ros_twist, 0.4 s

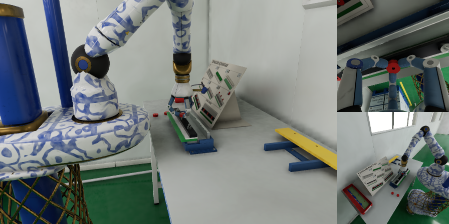R 383 169 76, -1 1 -100, -78 -63 0, 24, tips 0 -20 131, 18 10 132, -17 9 132. Base. Camera 165 -772 406, 16 94 -30, 98 -18 -4

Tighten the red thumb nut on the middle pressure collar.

twist: {linear: {x: 0.002, y: 0.002, z: -0.003}, angular: {x: -0.02, y: 0.00, z: -2.15}}
gripper: {position: 0.009}
thumb: {thumb_x: 0.000, thumb_y: 0.007, thumb_z: -0.003}
index: {index_x: -0.007, index_y: -0.005, index_z: -0.005}
middle: {middle_x: 0.008, middle_y: -0.003, middle_z: -0.003}
cmd_vel: {linear: {x: 0.000, y: 0.000}, angular: {z: 0.000}}
